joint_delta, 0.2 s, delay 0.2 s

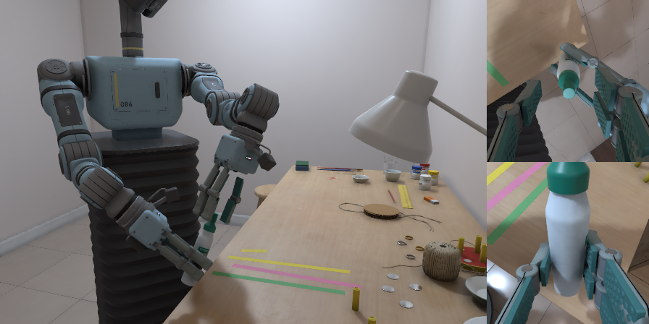R joints 45 -5 50 39 -76 100, 567 -12 838, 26 68 -69, 96 -24 13, 29. L joints 70 -9 33 22 -97 -148, 563 32 935, 2 -43 -90, 33 -85 41, 54. Torso joints 322. Camera 1191 -236 1183, -87 45 -21, 46 89 0

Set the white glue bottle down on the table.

R500500500500500500498 L490522498554509561500
